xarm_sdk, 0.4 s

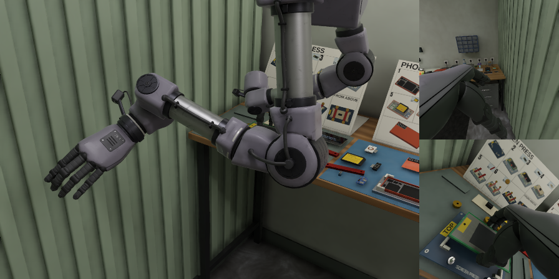R 197 -384 928, -1 0 -100, -29 -96 0, 65, tips 15 8 124, 24 88 126, 5 88 125, -12 43 56, -28 40 51. L 413 365 1132, 59 18 -78, -6 -96 -26, 96, tips 15 12 123, 26 -105 124, 5 -106 125, -16 -106 122, -40 -102 103. Base. Camera -144 999 1630, 33 -82 -47, -93 -37 -1
right.set_servo_cartesian([197.1, -384.3, 928.4, 179.9, 0.4, -16.6])
right.set_gripper_position(573)
right.move_thumb(15.0, 7.8, 124.4)
right.move_index(24.2, 87.5, 125.6)
right.move_middle(5.0, 87.6, 125.4)
right.move_ring(-11.7, 42.5, 56.1)
right.move_little(-27.7, 39.8, 51.1)
left.set_servo_cartesian([413.2, 365.0, 1132.1, -161.8, -34.3, -13.8])
left.set_gripper_position(850)
left.move_thumb(15.0, 12.0, 123.1)
left.move_index(25.9, -105.4, 124.4)
left.move_middle(5.0, -106.2, 125.3)
left.move_ring(-16.1, -106.4, 121.7)
left.move_little(-39.7, -102.0, 103.2)
base.move(0.0, 0.0, 0.0)

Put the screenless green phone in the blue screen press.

right.set_servo_cartesian([193.1, -377.6, 907.8, 180.0, 0.4, -16.6])
right.set_gripper_position(442)
right.move_thumb(16.8, 28.8, 122.3)
right.move_index(23.2, 77.4, 125.6)
right.move_middle(5.0, 77.5, 124.3)
right.move_ring(-11.6, 42.6, 56.0)
right.move_little(-27.5, 39.9, 51.1)
left.set_servo_cartesian([413.4, 364.5, 1132.2, -161.8, -34.3, -13.8])
base.move(0.0, -0.1, 0.0)
